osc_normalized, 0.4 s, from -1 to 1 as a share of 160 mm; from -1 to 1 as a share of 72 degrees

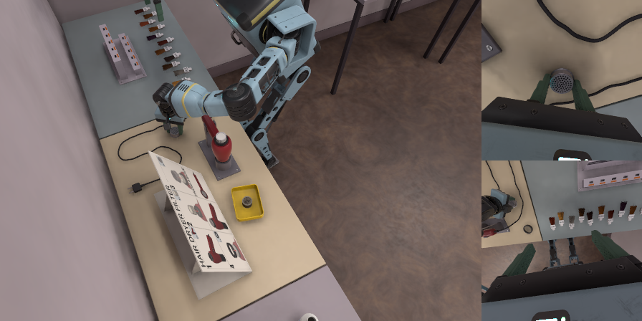R 422 -92 385, 0 0 -100, 0 -100 0, 110. L 530 170 18, 0 0 -100, 73 -68 0, 43. Base. Camera 748 1063 1165, -27 -46 -84, -85 52 -1

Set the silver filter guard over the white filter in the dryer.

[0.000, 0.000, 0.000, 0.000, 0.000, 0.000, -1.00, 0.000, 0.001, 0.056, 0.000, 0.000, 0.000, 0.33, 0.000, 0.000, 0.000]
